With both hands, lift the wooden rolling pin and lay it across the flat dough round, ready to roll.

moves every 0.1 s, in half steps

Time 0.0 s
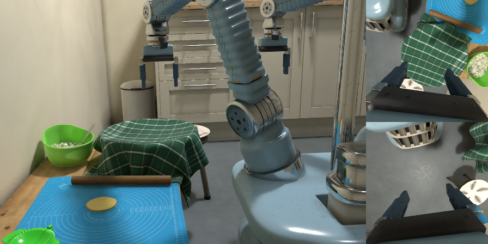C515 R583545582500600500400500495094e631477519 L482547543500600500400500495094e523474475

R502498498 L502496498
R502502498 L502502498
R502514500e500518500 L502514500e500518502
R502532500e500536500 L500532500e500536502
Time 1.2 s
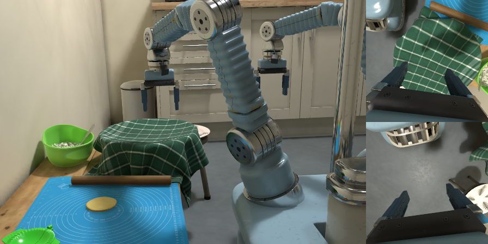C515 R583565583500600500400500494094e631496519 L482567543500600500400500495094e522493475

hold
hold
hold
L502498498
hold
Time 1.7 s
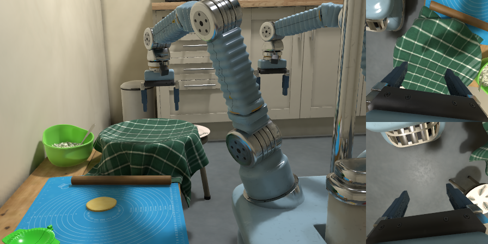C515 R583565583500600500400500495094e631497519 L482567543500600500400500495094e523494475

R490498486500496502500 L494498492502496502500
R469498469498488504494 L483498485502488502494
R444496446496478508500 L469500473504478504500
R426496428496470510496 L457502463506470506493
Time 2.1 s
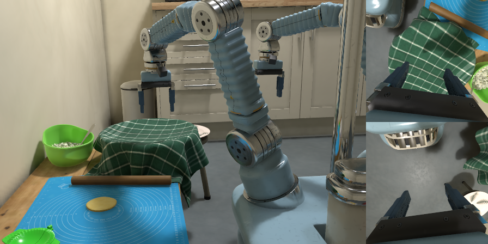C515 R575565575497600498401497484084e630497518 L477567539498600502401499484083e523494474

R413496417498466514500 L451502456506464508500
R411496415498466514496 L449502456506464508496
R411498415498466514500 L449502456506464508500
R411498415501466516496 L449502456508464508496
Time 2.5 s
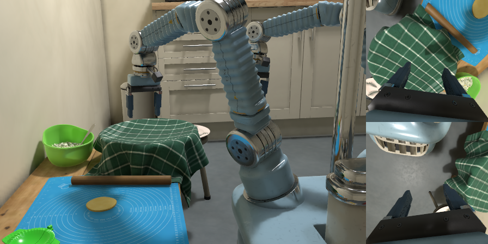C515 R557565558489599495409488461076e628496514 L467568530493600505409495460075e526493471

R409498415503466516500 L448502454508464508500
R411498417505468516496 L449504456506464508496
R409500417507468518500 L449504456506464508500
R409500415507466518496 L449506456506464508496
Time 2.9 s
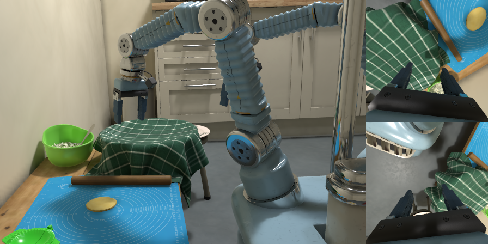C515 R539565541479598495422480441068e624496510 L457570521486599507422494438067e527493470

R411502417509466518500 L449506456506464506500
R411504417511468518496e461508473 L449508456506464506497
R411506419513468516500 L449510456506466508500
R409508417513466516496 L449514456506464508496
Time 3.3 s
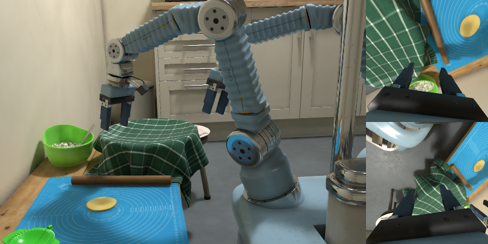C515 R522567524470595496440478423060e616498505 L446572512480598508440494421060e526493471

R409514419515466516500 L451518458506464508500
R409518421517466517500 L451522460508464508500
R432514442512474514500 L463516469506474506500
R465508469 L481506485502486504500
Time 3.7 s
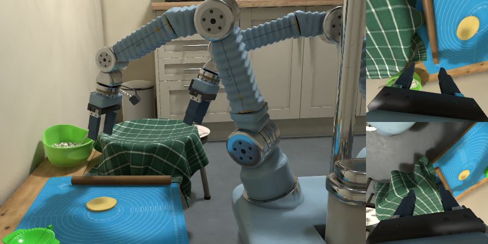C515 R506570510462592497459480411060e607502500 L438576505475596507458496409060e524494474

Le494502492
R494500494502498502496 L498500498500496502496
R465514471510486506500 L484514487504486504500
R440528452514476510500 L471524477504476504500
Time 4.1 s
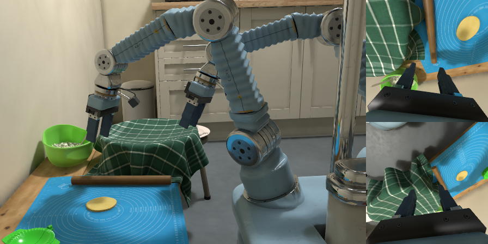C515 R501572506459591498465483408056e605503499 L435579503472596506465496407056e522494473

R453522460512482508500 L477520481504480504500e482506507
R483506485 L492504492e490506488
Le491506478
Le489506476
